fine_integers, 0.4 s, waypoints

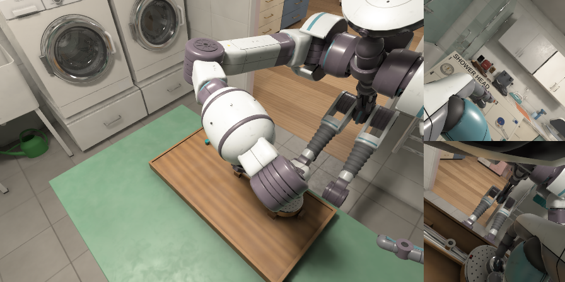R 611 54 76, -5 -1 -100, -100 -4 5, 14, tips 24 35 133, 26 83 135, 9 54 92. L 759 310 276, 49 -85 -19, -87 -49 -7, 119, tips 21 13 152, 30 -130 154, 6 -130 154. Camera 1011 208 701, -46 -52 -71, -72 70 -5
61084,5350,7614,22325,-21457,-417,1356,2402,3454,13260,2567,8257,13474,888,5443,9155,75872,30984,27592,17411,-10874,14952,11900,2138,1350,15194,2993,-12957,15361,577,-13008,15449

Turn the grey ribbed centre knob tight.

61120,5404,7581,19858,-23781,-471,0,2452,4320,12948,2686,7354,13135,889,5377,8461,75858,30976,27607,17410,-10879,14962,11900,2132,1348,15194,2993,-12955,15362,577,-13005,15450
